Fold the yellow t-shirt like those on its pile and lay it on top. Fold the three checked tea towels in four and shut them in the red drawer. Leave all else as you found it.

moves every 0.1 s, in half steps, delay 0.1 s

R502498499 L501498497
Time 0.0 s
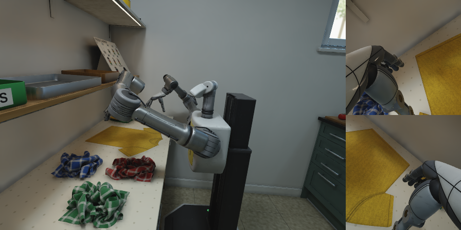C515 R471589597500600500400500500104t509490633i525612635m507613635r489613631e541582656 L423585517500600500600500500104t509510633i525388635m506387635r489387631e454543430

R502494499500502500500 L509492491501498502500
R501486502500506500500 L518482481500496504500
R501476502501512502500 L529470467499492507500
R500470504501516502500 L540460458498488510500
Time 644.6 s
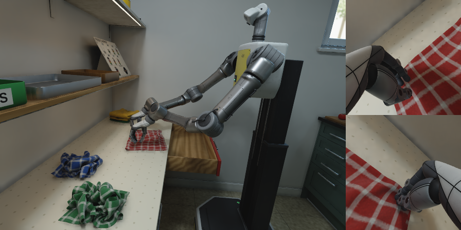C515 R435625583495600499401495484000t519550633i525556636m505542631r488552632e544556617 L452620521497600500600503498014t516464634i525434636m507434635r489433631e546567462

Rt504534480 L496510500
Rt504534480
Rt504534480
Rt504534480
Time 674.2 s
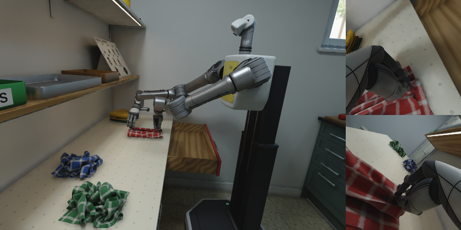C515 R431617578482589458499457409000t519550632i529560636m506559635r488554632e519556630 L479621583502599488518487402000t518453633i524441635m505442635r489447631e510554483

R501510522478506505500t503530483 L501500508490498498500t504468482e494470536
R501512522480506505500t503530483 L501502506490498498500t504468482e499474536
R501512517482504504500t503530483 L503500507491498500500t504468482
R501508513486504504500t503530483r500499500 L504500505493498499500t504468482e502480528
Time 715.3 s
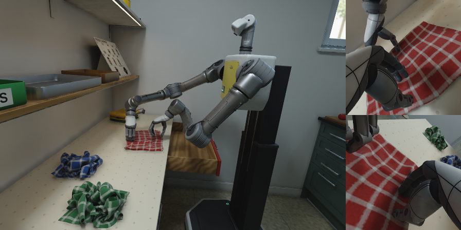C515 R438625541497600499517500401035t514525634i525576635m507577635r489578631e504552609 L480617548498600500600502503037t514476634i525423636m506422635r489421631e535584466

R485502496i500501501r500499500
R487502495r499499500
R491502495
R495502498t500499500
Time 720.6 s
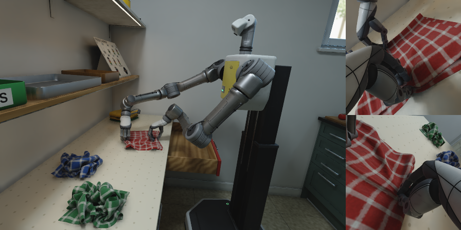C515 R430626540496600499517500401000t520554627i524565633m506559631r489566631e500550600 L477625548498600500600502505011t517461633i525434635m506434634r489436631e535584467

R504504498t501516492r500496500 L495500498t502476487i498517493
Rt500515493m500496500r500496500 L497502497t502479489i497516494m499505498r500501500
Rt500511495i498484495m500498500r500497500 L495504498t501482492i496513495r500502500
Rt499506497i498488496r500497500 L494504496t501486494i497511496m500504499
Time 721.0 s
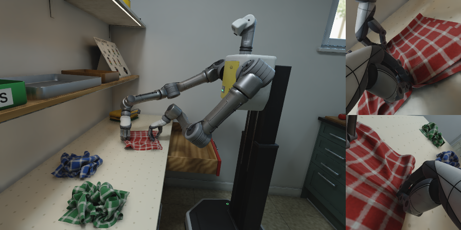C515 R430626540496600499517500401000t520557627i525562633m506556632r489561631e500550600 L476626548499600500600501505000t519451630i525441634m506440633r489441631e535584467

Rt499503499i498490497m500500501 L496504495t500489496i498510497r500502500
Rt496483507i500500501m500506503r500503500 Lt500493498i499508498m500502500
Lt499495499i499506498m500501500r500501500
Rt497483506i500500501 L498504496t499498500i499504499r500502500
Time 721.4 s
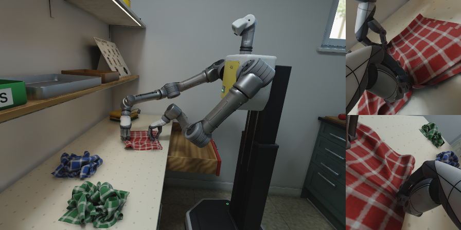C515 R430625540496600499516500401000t519552630i525561635m506558634r489560631e500550600 L475625548499600500600501505000t518452631i525441635m506441634r489443632e535583467

R502498499500500500500t498491503m500503501 L499500498500500500500t499500500i499503499m500500501
Rt499494502 Lt499500500
R502500499i501502501 L501500497t499499500
Lt499498500
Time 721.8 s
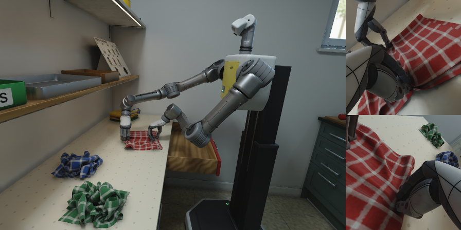C515 R430625540497600499516500401005t517540634i524561635m506562635r489562631e500550600 L475625548499600500600501505000t518454632i525441635m506441635r489444632e535583467

Rt499496501m501501501 Lt500498500
Rt500498501i500501501 Lt500498500
Rt501503500i500496500m500497500r500496500 Lt501488495i498509496m500503498
Rt501505500i500495500m500495500r500495500 Lt502476488i497516493m500507496r500501500
Rt501506500i500494500m500495500r500495500 Lt504469483i496520490m500509495
Rt501506500i500493499m500495500r500495500 Lt503470484
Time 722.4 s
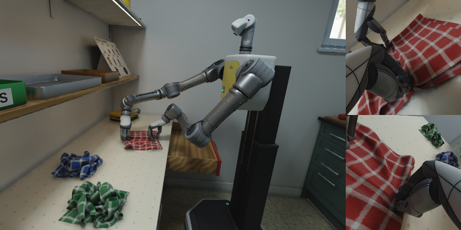C515 R430625540496600499516500401001t517541635i525559636m507559635r489559631e500550600 L475625548499600500600501505000t518453632i524441635m506442634r489445632e535583467

Rt501506500i500493498m500494500r500495500 Lt503471484i495519491
Rt501507499r500495500 Lt503472484i493517492m499509496
Rt502513495i498493497m499497498 Lt503472484r500501500
Rt503528488i495485494m499494496 Lt503472484i495519491
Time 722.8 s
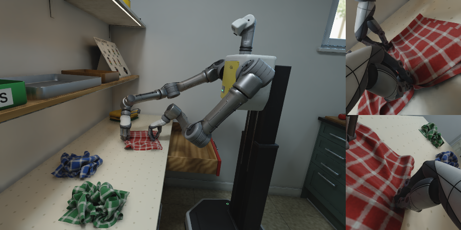C515 R430625540496600499516500401000t517544636i526554636m507553636r489553632e500550600 L475625548499600500600501505000t519450631i526443634m507443634r489445632e535583467

Rt505540479i493478490m499490494 Lt503472484i499523490
Rt505540478i492477488m499490494 L501502497t503471484
Rt505539478 Lt503471484i499523489m500506497
Rt505538479m500493496 Lt503471484m500507497r500501500
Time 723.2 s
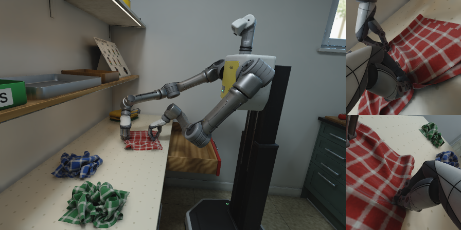C515 R430625540496600499516500401000t518549634i526554636m506550633r489551631e500550600 L475625548498600500600502505000t519450631i522441636m506446633r489446632e535583467

Rt505535479 Lt503471484
Rt504535480 Lt503470483
Rt504535480i491475487 Lt503470483
Rt504535480 Lt503470483m499508496
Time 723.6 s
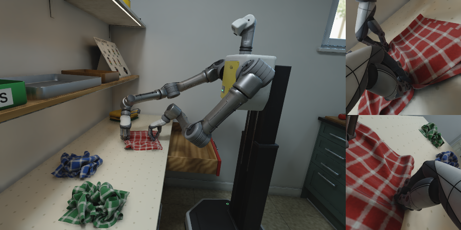C515 R430625540496600499516500401000t519552633i527556636m506544630r489551631e500550600 L475625548498600500600502505000t519450632i525442635m507445633r489447632e535583467

Rt504535480 Lt503470483
R504498498t504535480 L502498499t503470483
R504492498t504535480 L502492499t503470483
R505484498501500502500t504535480 L504484498t503470483
R505474498502500504500t504534480 L504474498t503470483
R506468499t504534480 L504470500t503470483
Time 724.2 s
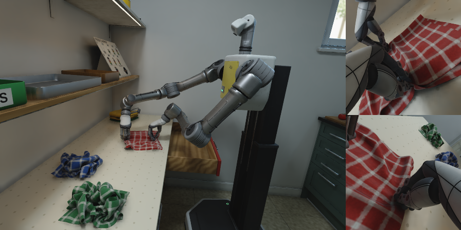C515 R430624540496600499517500401000t519553633i528557636m506544630r489551631e500550602 L475624548499600500600501505000t519450632i525442635m507445633r489447632e534583467

R508466499499500503500t504534480 L504468500t503470483
R506468499500500504500t504534480 L504466498t503470483
R506468499t499493501i497498499m500510505r500504500 L504466498t503470483
R505468498501500502500 L504470498t503470483
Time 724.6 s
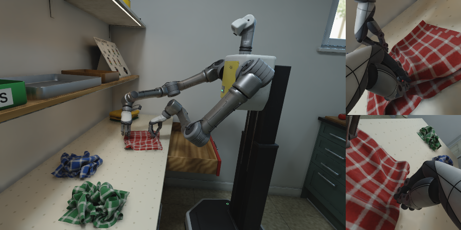C515 R431617540493600500516501401000t519553633i528557636m506544630r489551631e501548607 L476617548499600500600501505000t519450632i525442635m507445633r489447632e533582468

R505472498501498502500 L504474498t503470483e489490501
R505478498501498502500t500501499i498494498m500507503 L504478498t503470483e489490501
R505484498501500502500t501505497i498493497m500505502 L504484498t503470483e492494501
R504490498t501502499i499494498m500505503 L504490498t503470483
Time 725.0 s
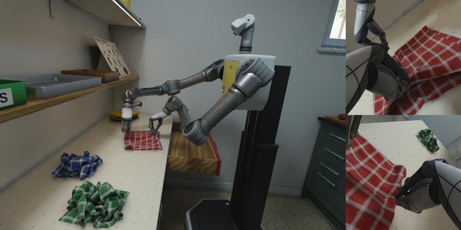C515 R432612540492600500517502402000t518549633i526558637m506548632r489555631e501546609 L476612548499600500600501505000t519450632i525442635m507445633r489447632e532581468

Rt500499500i499496499m500506503 Lt503470483
R502496499i499496499 Lt503470483
L501498497t503470483
Lt503470483
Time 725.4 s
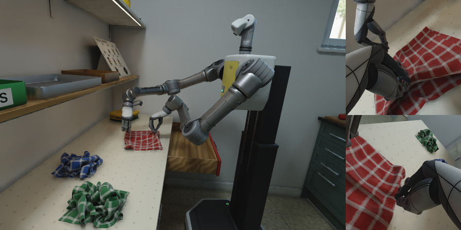C515 R432610540491600500517502401000t518549633i526557636m506550632r489555631e501546610 L476611548499600500600501505000t519450632i525442635m507445633r489447632e531581468

Rt500497500i500500499m500507503r500503500 L499502498t503470483
R505496498t498487501i501511502m500511503r500510500 L495506498t503470483
R505494498t496477501i501519501m500524504r500520501 L493514499t503470483
R506494499t496478500i500517500m500517500r500514500 L490520498t503470483
R508494499i499511499m500515500r500510500 L489524501501500502500t503470483
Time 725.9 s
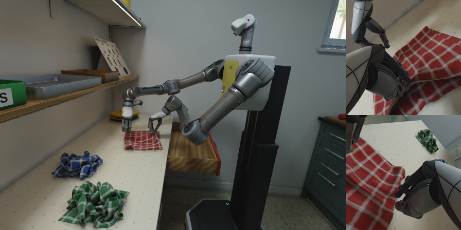C515 R432610540491600501517502401012t516537634i527567638m506563636r489566632e501546611 L475613548499600500600501505000t519450632i525442635m507445633r489447632e531581468

R508494499t499495500i499505499r500505499 L489526501t503470483
R508494499i499502499 L493526499501500502500t503470483
Ri499500499r500502500 L495526498501500502500t503470483
R505496498t500501500m501500500 L497520499502500504500t503471483
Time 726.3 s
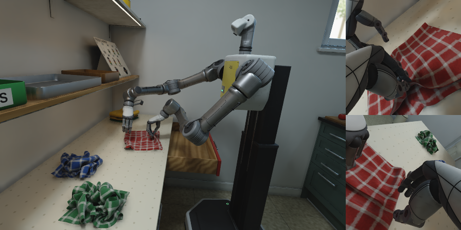C515 R433609540491600500517502401038t514523634i526578636m506577636r489576631e502545612 L472618549498600500600502505000t519450632i525442635m507445633r489447632e532581468

R505496498i499499499 L500512500t503471483
Rt500501500i500499500 L502508499t503471483
Lt503471483
Lt503471483
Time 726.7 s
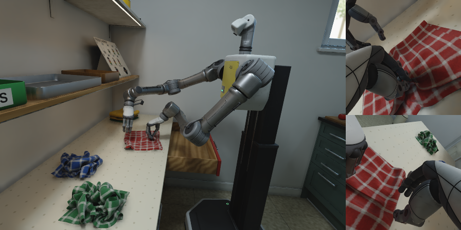C515 R434609540491600501517502401037t514524634i525577635m507577636r489577631e502545612 L471622549497600500600503505000t519449631i526441635m507445633r489447632e533582468

Lt503471483
Lt503471483
L501500497t503471483
R504498498 L501508497t503471483
L501516497t503471483
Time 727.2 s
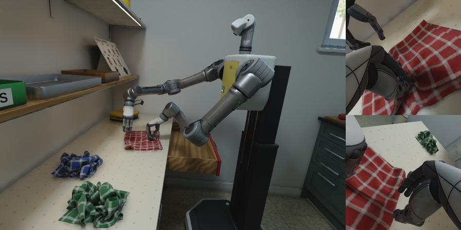C515 R434609540491600500517502401036t514524634i525577636m507577636r489577631e502546612 L471623549497600500600503505000t519449632i525441635m507445634r489447632e533582468

L502518499t503471483
L502514499t503471483
L504510498t503471484
Lt503471484
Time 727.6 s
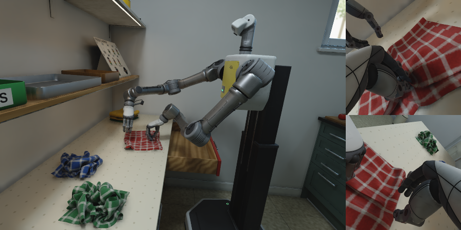C515 R434609540491600501517502401036t514524634i525577636m507577636r489577631e502546612 L471625549496600501600504505000t519450632i525442635m507445634r489447632e534583468

L502506499t503471484
L502504499t503471483
Lt503471483r500501500
Lt503471483
Lt503471483
Lt503471483
L504504498t503473485i495521490m499508496r500499500
L509504500t500487493i497511495m500500499r500492501
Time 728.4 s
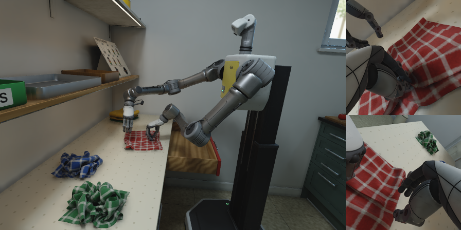C515 R434609540491600500517502401036t514524634i525577636m507577636r489577631e502546612 L471625549496600501600504505000t519450632i525442635m507445634r489448632e534583468

L515504500t497510501i499495499m500489501r500483500
L522504501t496523503i499486501m500483502r500480500
L527502501t496525503i499485500m500482502
L529502500i499487500m500486501
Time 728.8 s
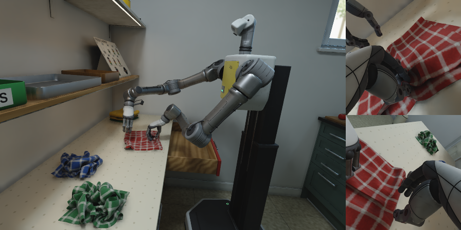C515 R434609540491600500517502401036t514524634i525577636m507577636r489577631e502546612 L474625549496600501600504505014t516463633i525433635m506433635r489430632e535584468

L527502501i499491499m500491500
L527502501t498510501i500498500
L529502502i500499500m500495500
L529502502t500499501i500501500m500501500r500501500
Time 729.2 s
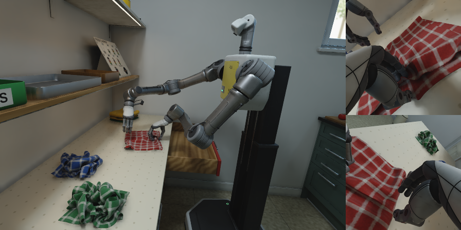C515 R434609540491600500517502401036t514524634i525577636m507577636r489577631e502546612 L479625550496600500600504505030t516468633i525423635m506422635r489426632e538586468

L529504502t501490498i500505499m500504499
L529504502t501482495i499510498m500508499
L530502504t501482494i499512497m500508498
L530502504t500490497i499507498m500505499r500501500
